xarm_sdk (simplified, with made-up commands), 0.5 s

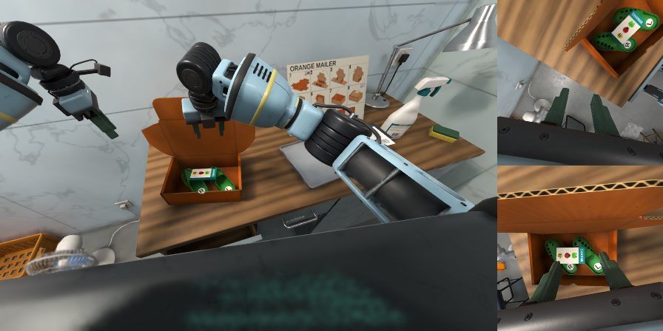R 528 51 244, 26 8 -96, 11 -99 -6, 59. L 542 329 273, 2 -13 -99, -89 -46 4, 35. Base. Head -8 50. Camera 105 -11 573, 64 -9 -77, -14 -99 0
right.set_servo_cartesian([527.8, 51.4, 243.9, -176.7, -15.4, 5.7])
right.set_gripper_position(453)
left.set_servo_cartesian([542.0, 328.5, 273.0, 177.7, -6.9, -62.1])
left.set_gripper_position(273)
base.move(0.0, 0.0, 0.0)
head.move(-8.0, 50.0)

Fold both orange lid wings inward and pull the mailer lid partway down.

right.set_servo_cartesian([522.0, -3.2, 253.3, -173.2, -21.7, 24.8])
right.set_gripper_position(269)
left.set_servo_cartesian([569.8, 310.7, 271.2, 176.3, -16.6, -78.7])
base.move(0.1, 0.1, 0.0)
